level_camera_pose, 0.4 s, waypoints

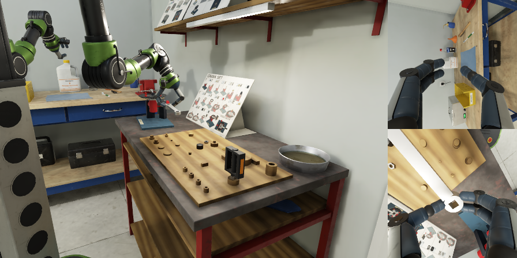R -111 228 1054, -5 100 -2, -98 -4 17, 22, tips 0 -19 128, 12 20 131, -12 21 130. L -724 -19 1403, -4 30 95, 1 95 -30, 30, tips 0 24 145, 12 -23 146, -12 -23 146. Base. Camera 1223, 0 30 95, 100 -1 0
R472557513495600498402496517022t500500500i500500500m500500500 L319495601496530595501595470030t500500500i500500500m500500500 B500500500

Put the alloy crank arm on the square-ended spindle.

R455544551490599497403492523007t500511495i500489494m500489495
